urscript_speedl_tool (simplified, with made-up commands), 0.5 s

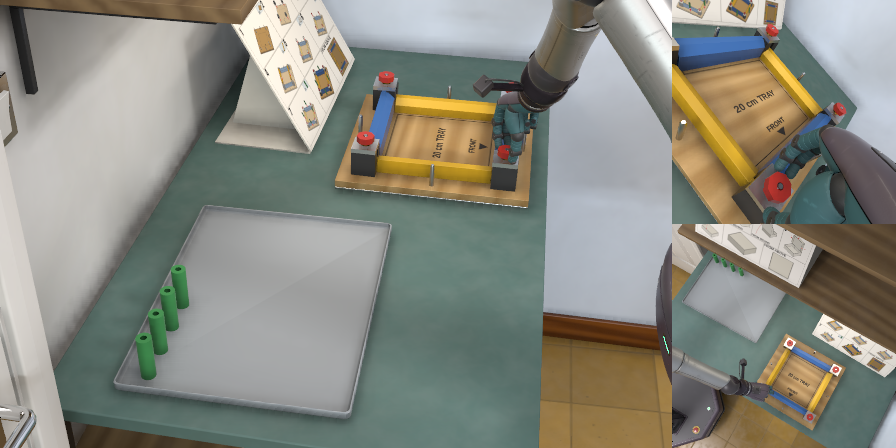R 302 861 1477, 0 100 0, -15 0 99, 38, tips 15 20 124, 24 73 125, 6 73 125, -10 40 66, -22 39 60. Base. Camera 1755, 0 57 82, 100 0 0

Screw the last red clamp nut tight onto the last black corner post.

speedl(in_tool([0.000, 0.003, -0.001, -0.01, -0.01, -1.47]), a=5)
rq_move(154)
set_thumb([0.000, 0.000, 0.000])
set_index([0.000, 0.000, 0.000])
set_middle([0.000, 0.000, 0.000])
set_ring([0.000, 0.000, 0.000])
set_little([0.000, 0.000, 0.000])
set_base([0.000, 0.000, 0.000])
